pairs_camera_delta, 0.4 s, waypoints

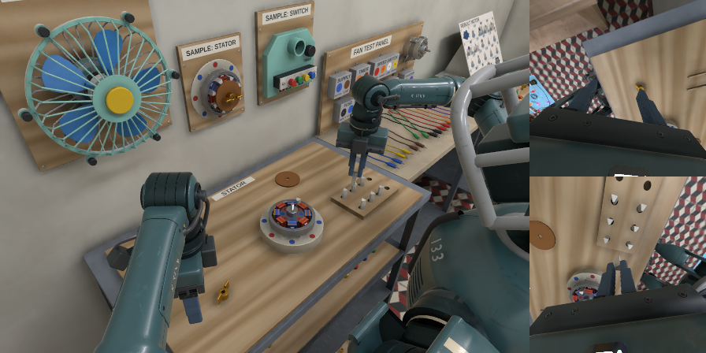R 230 -14 859, 1 81 59, 94 20 -28, 10. L -117 193 558, 1 81 59, -21 -58 79, 70. Base. Camera 642, -1 -81 -59

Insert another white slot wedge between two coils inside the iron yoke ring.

R: position x=-84 y=+33 z=-40 rotation rx=+0.7 ry=+35.1 rz=+25.8 grip=-10 | L: position x=+0 y=+0 z=+0 rotation rx=+0.0 ry=+0.0 rz=+0.0
